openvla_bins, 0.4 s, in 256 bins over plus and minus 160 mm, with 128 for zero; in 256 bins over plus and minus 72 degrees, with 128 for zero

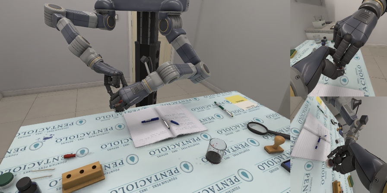R -117 -10 633, 13 98 13, 98 -11 -15, 22, tips 15 28 124, 24 66 126, 6 65 125, -10 43 56, -22 42 51. L -110 28 640, -53 53 66, 69 -17 70, 38, tips 15 -20 124, 24 -73 125, 6 -75 125, -10 -43 56, -22 -42 51. Camera 483, 2 -87 -49

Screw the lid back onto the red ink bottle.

129 128 128 139 207 138 16 131 144 117 126 120 124 127 120 123 128 129 127 128 128 128 128 128 128 128 128 128 62 128 128 128 128 128 128 128 128 128 128 128 128 128 128 128
